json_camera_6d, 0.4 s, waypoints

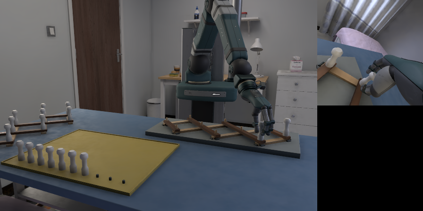R 339 82 895, 3 100 8, 18 8 -98, 35, tips 16 22 124, 24 72 125, 6 70 125. Base. Camera 1127, -1 -98 -22
{"arm": {"position": [0.339, 0.082, 0.895], "rotation": [0.982, -0.046, 0.181, 0.184, 0.078, -0.980], "gripper": 0.035, "thumb": [0.016, 0.022, 0.124], "index": [0.024, 0.072, 0.125], "middle": [0.006, 0.070, 0.125]}, "base": [0.000, 0.000, 0.000]}

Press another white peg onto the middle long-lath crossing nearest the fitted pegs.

{"arm": {"position": [0.329, 0.040, 0.877], "rotation": [0.986, -0.041, 0.164, 0.167, 0.074, -0.983], "gripper": 0.034, "thumb": [0.016, 0.022, 0.124], "index": [0.024, 0.071, 0.125], "middle": [0.006, 0.071, 0.125]}, "base": [0.000, 0.000, 0.001]}
